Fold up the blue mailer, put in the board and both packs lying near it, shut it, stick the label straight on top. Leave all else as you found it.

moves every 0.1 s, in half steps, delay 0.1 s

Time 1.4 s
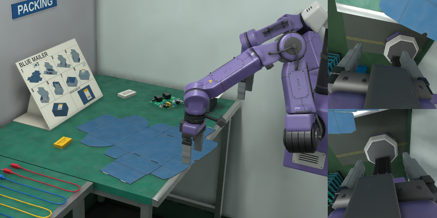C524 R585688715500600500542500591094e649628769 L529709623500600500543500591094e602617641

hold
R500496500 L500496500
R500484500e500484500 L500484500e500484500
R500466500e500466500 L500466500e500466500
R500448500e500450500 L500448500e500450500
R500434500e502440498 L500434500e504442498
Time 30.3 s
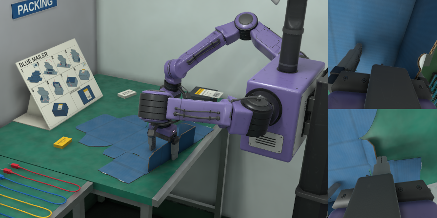C524 R508721731485598513560499580000e586628749 L506734672506599512580503440094e496649588

L496506502498500498496
L494514503498500496500
R494500497 L494520503497500492500
R482494484 L493522505
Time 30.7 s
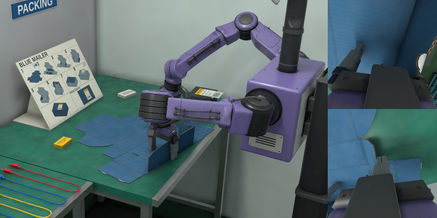C524 R508721731485598513560499580000e586628749 L506734672506599512580503440090e496649588

R467490470498496500500
R455492457496488496500
R447500450495478491500e457522471
R448508448495468487500e449536468
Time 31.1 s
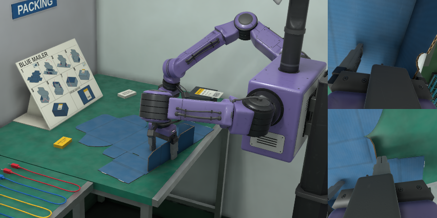C524 R504719726485598512558499582000e581628745 L506734672507599512580502440089e496649588

R450518446494462485500e451546470
R452532448494460483500
R455542453492458483500
R462552459492458485500
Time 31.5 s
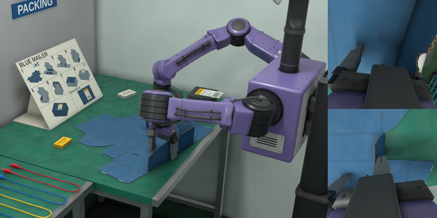C524 R497721717492599507540497591000e573636740 L506734672506599512580502440089e496649588

R469556468491458487500
R476558477493458489500
R481552486495460491500
R487538494497472494500
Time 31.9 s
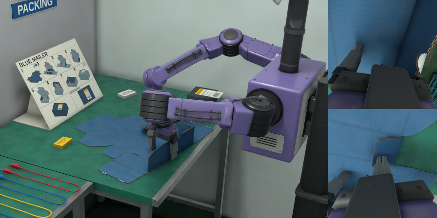C524 R493729712498600502518499598000e568645735 L506734672506599512580502440089e496649588

R490524497 L494522503
R494512501
hold
hold
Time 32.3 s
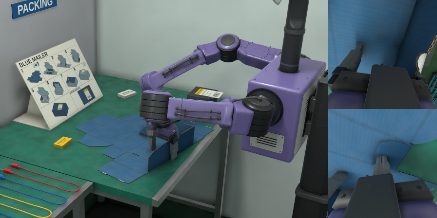C524 R493732711499600501509499600000e567647734 L506734672506599512580502440089e496649588

R483482490498484498500
R472458481498468498540e494496485
R468438480498454500540e492488485
R475430491500450500540e499482494
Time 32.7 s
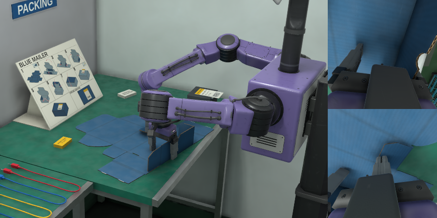C524 R490726708500600500496500600033e566646732 L506734672506599512580502440089e496649588

R483428504500448500540e504478502
R492430513500448500540e509476511
R499440524498448498522e516482520
R507456531498448498500
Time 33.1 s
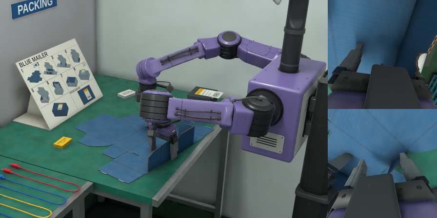C524 R489715709499600500468499595094e567643734 L506734672507599512580502440089e496649588

R512472538496448496500
R517488544496448496500
R521498547496448496500
R521504547496448496500
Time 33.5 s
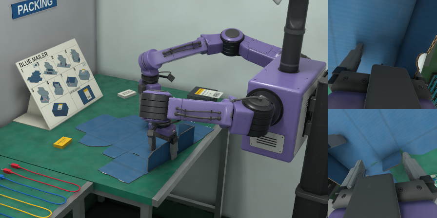C524 R492711715501600499443501582094e570642739 L506734672507599512580502440089e496649588

R521506547496450496500
R519516544496454496500e524520533
R514548536496464496500e517538526
R509580523496476498500
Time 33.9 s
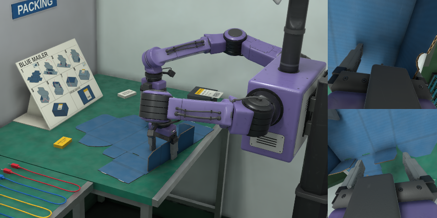C524 R497714721503600498422504563094e574644744 L506734672506599512580502440089e496649588

R511588507
R515570494
R522528486
R524492483
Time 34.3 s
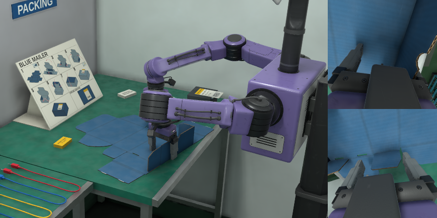C524 R499723721503600497420504560094e575649746 L506734672507599512580502440089e496649588

R531468477
R536462470
R544466467
R549476461e522476517
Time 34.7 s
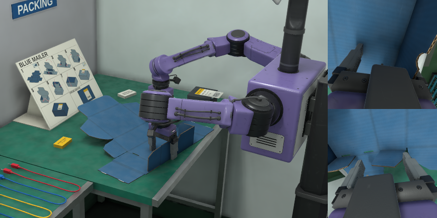C524 R504716717502600498420503560094e579644749 L506734672507599512580502440089e496649588

R551486460e522482517
R553494458497500494497e520486514
R553504458e517490512
R551514458497500494500e517494512
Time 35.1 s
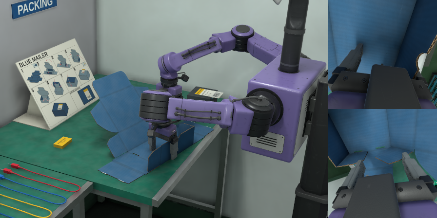C524 R513713711501600499420502560092e583640751 L506734672507599512580502440089e496649588

R546524463498500496500
R540530468498500498491
R527534479500500500500
R514532487502500502500
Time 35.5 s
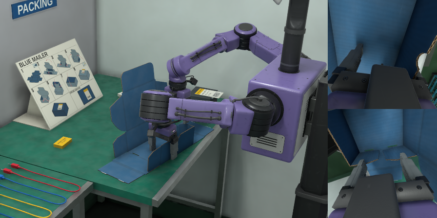C524 R520715705500600499420501560082e585639753 L506734672506599513580502440089e496649588

R504528496
hold
hold
hold
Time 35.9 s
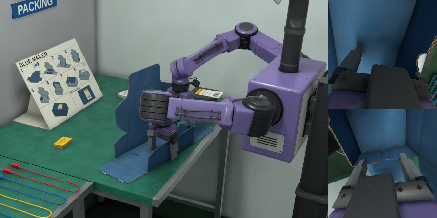C524 R520715705499600500420499560082e585639753 L506734672506599512580502440089e496649588

hold
L505506494
L514486487497500494505
L514444483493496495500e504468482
R498526502 L508400483490490499500e508444481
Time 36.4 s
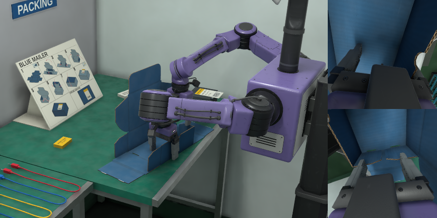C524 R520715705499600500420500560082e586639753 L507732671508599511580501440094e496648587

L499368488490484503500e512428481
L496366485490480503460
L491394471492472503460
L489432452494466503460
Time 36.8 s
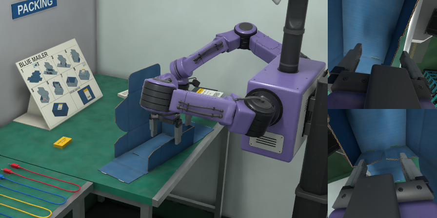C524 R520715705499600500420499560082e585639753 L508712668505600507586500449064e498636583

L487466434494458501460
L485488424496452502460
L483498420496450502475
L483502420498448504500e521500420
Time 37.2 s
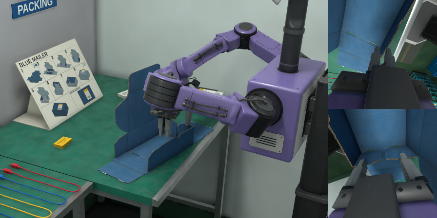C524 R520715705499600500420499560082e585639753 L506708657502600506596500471000e501632573

L485504418498448504500
L485504418498448504500
L485510422498450504500
L484522430498456502500
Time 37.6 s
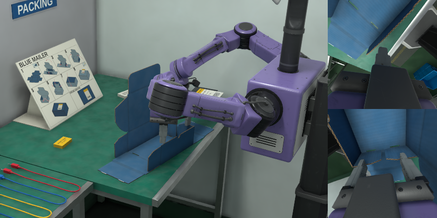C524 R520715705499600500420499560082e585639753 L504708644498600505600503499000e505633560

L486556450498466502500
L483584472498476500500e495536489
L466582498498476498500
L448560518498470498500
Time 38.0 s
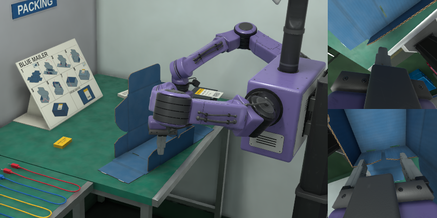C524 R520715705499600500420499560082e585639753 L501719638497600504598503517000e506637556

L433530543498460498500
L435514561500454496500
L449504581500452496500e472488589
L469502593500450496500
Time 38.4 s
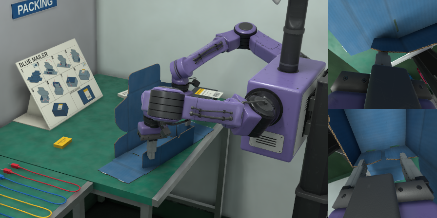C524 R520715705499600500420499560082e585639753 L492722645498600503593501537000e502636566

L499500599500448496500
L525500595500448496500
L549500580500448498500
L561502561498450498500e502476571
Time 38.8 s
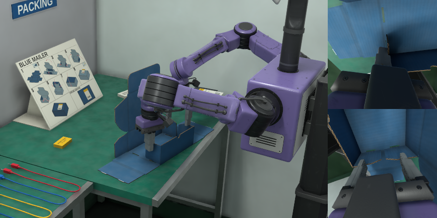C524 R520715705499600501420499560082e585639753 L495721659499600502579500562000e499632582

L568504538498454498500
L566504522498462496500
L547504509500474496500
L526504503500486498500
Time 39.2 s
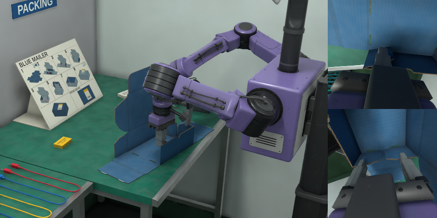C524 R520715705499600500420499560082e585639753 L505721664500600501563500578000e500629589

L508504501
hold
hold
hold
L498462502
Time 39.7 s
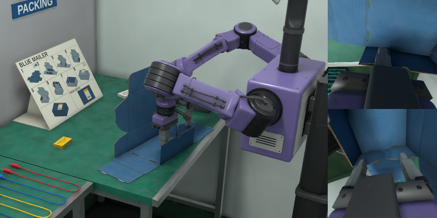C524 R520715705500600500420500560082e585639753 L506721664499600501561500579000e501628589

L490426499502500496500e512476465
L463418488513500489500
L431440472524500485500
L402474459533498478500
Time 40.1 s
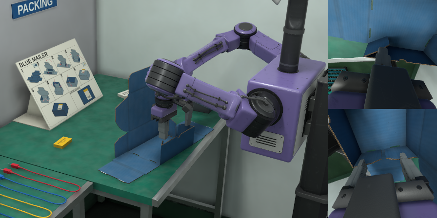C524 R520715704499600500420499560082e585639753 L502711662503600506561493579000e502626581

L387494453537498476500
L380512454539498474500
L378524458541498476500
L379544468539498478500e500580450
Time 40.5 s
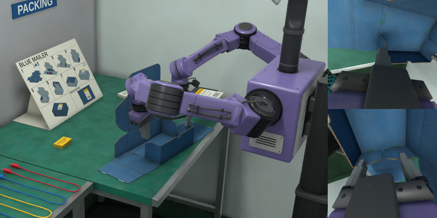C524 R520715705499600500420499560082e585639753 L485711655516595527557469576000e502637564

L380560478538496480500
L381570488536496482500
L381572499534496484500
L386558525530496485500
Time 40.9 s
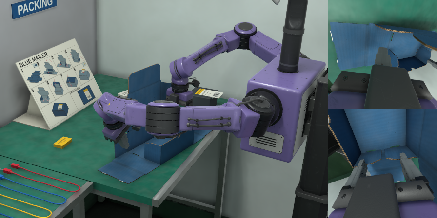C524 R520715705499600500420499560082e585639753 L467720652526585546551448568000e500649563

L399542553526498487500
L441526576526498483500
L489518581528498483500
L536510552525494491500e501530490
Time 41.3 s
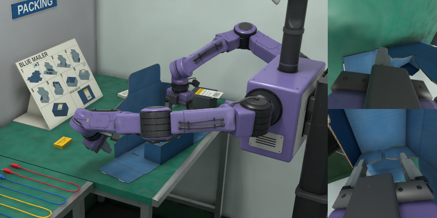C524 R520715705499600500420499560082e585639753 L455725661532575558545434560000e497658576

L565504515518488502500e516504427
L580498487506484517500e531478387
L589494480497482526500
L591492492486486533500
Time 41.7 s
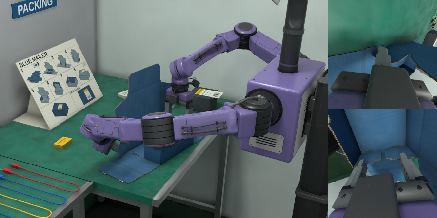C524 R520715705499600500420499560082e585639753 L466725661524573564545433559000e500656563

L589492510476492533500
L581494529470496533500
L569496544466498532500e488424551
L554496555464500532500e483422583
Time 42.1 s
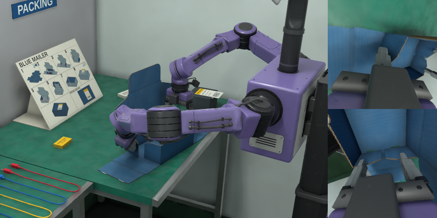C524 R520715704499600500420500560082e585639753 L480724664507584554553451569000e502646562

L540496559462498532500e484420607
L523498565462498534500
L510498568464498534500
L494498568466498532500
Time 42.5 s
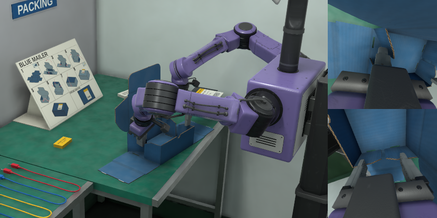C524 R520715705499600500420499560082e585639753 L485723673490593536559476577000e499633580

L487500563471500527500
L487500547480500518500
L491500529489500511500
hold
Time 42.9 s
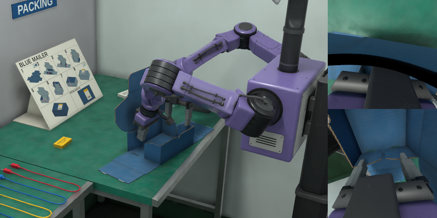C524 R520715705499600500420499560082e585639753 L484723680479595524560494579000e501628596

hold
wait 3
L496504502
L494506501
L492508503
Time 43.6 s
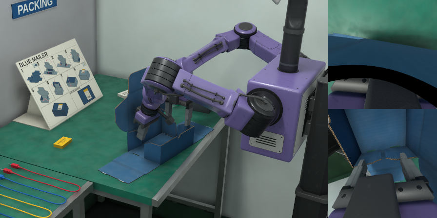C524 R520715705499600500420499560082e585639753 L484723681478595523560495579000e501628597

hold
hold
hold
L502460498e506484483
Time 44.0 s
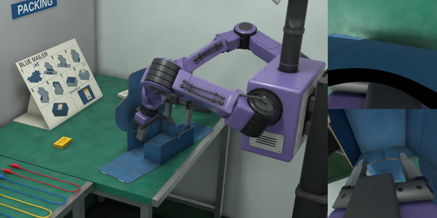C524 R520715705499600500420499560082e585639753 L483723681478595523561495579000e501628597

L507422489498500498500e512466463
L501412458493500495500e513462437
L491430422487500490500
L474464390482500484500
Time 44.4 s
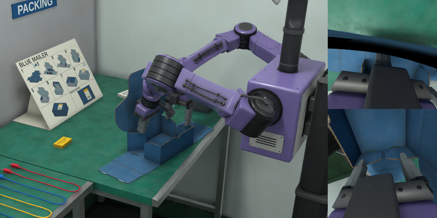C524 R520715705499600500420499560082e585639753 L484711674480596520560496580000e503624589

L462490375478502481500e504506408
L450514370478502479500e500526413
L444534373480504482500
L437552380482504482500
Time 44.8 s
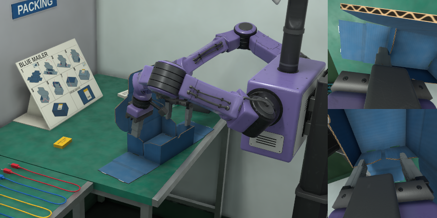C524 R520715705499600500420499560082e585639753 L478711656489599511561498579000e503626575

L435564386484506484500
L430572391486506484500e495548455
L429574395487506486500e494550463
L433576400489506487500e493550473
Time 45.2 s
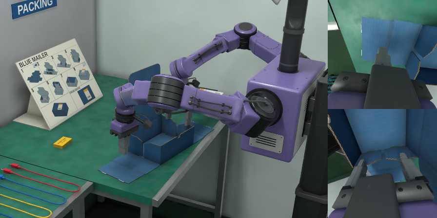C524 R520715705499600500420499560082e585639753 L467721638497600504563499577000e502633568

L438574410489506489500e492548483
L457570437
L476564467494502495500
L494546495
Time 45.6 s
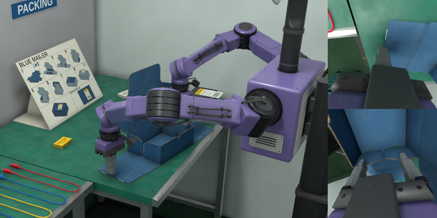C524 R520715705499600500420499560082e585639753 L460732626503600499565499576000e501640566

L505526513
L506508517
L505500513500500502500
L501498508507502509500
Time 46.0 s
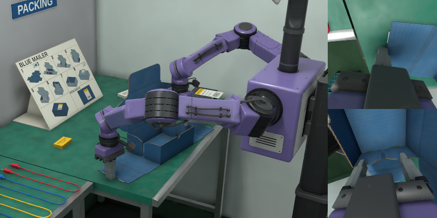C524 R520715705499600500420499560082e585639753 L460735627502600498565500576000e500640568

L501496510516502518500
L501494510525502525500
L503494510527498527500
L505492509520488520500
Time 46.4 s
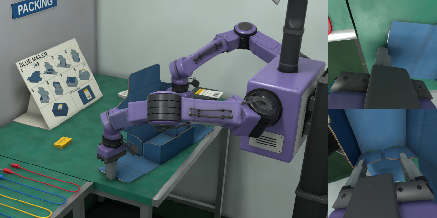C524 R520715705499600500420499560082e585639753 L460734627490599508565500576000e503640560

R502526504 L505490509513476512500
L505486509508478499500
L505482509509488491500
L505484511514498480500e506516481
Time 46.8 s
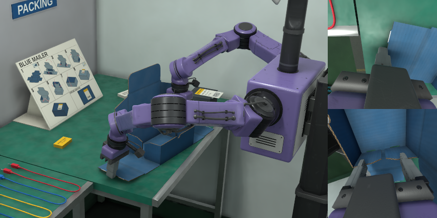C524 R520715705499600500420499560082e585639753 L461732627485598512557498582000e505639557

L505490513522506470500
R502526502 L505492513526508463500
L506488515527510459500
R502526504 L511470523523510456500
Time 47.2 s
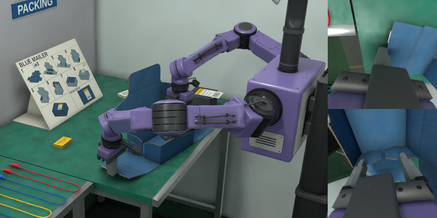C524 R520715705499600500420499560082e585639753 L461730628503597523558479579000e505643554

L518452532521510456510
R502526502 L529434548523508460508
L541428563528506465516
R502526504 L546432572534502470500
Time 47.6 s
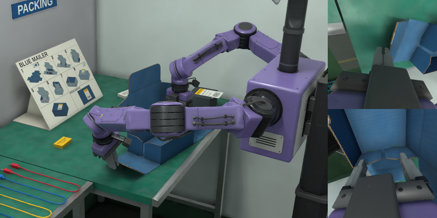C524 R520715704499600500420499560082e585639753 L465722633524591534555458573011e504643556

L550440574538500470540
L554454577535500472531
L557466581531500475521e496518504
L562480588522500484500
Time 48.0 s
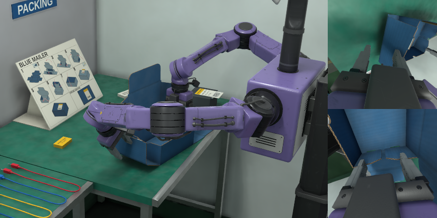C524 R520715704499600500420500560082e585639753 L474713646538577551546436561072e504644556

L562494588
L545500566
L526504539
L508504517500502498500
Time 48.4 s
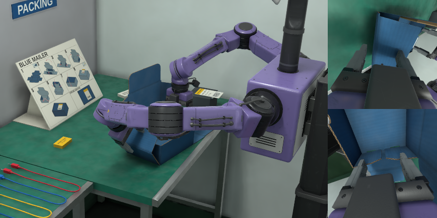C524 R520715704499600500420500560082e585639753 L482712655540574554545433559072e503645559

L501504506
hold
hold
L513510524498500502500
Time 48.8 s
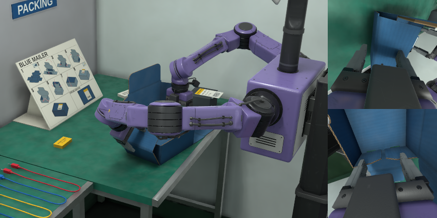C524 R520715704499600500420500560082e585639753 L482712655541574554544432559072e503645559

L529518544496500504497
L541526561489500507500
L543532565483500512496
L536534554474500519500e485470563
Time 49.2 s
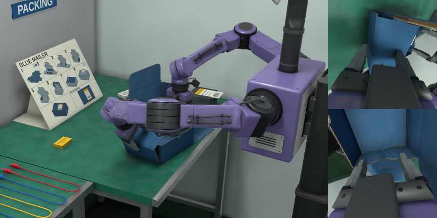C524 R520715704499600500420499560082e585639753 L487715662538577551546436561065e501643565

L526536539469500525497e488462567
L513536524465500528500
L505536513463500528494
L497534506460500530500
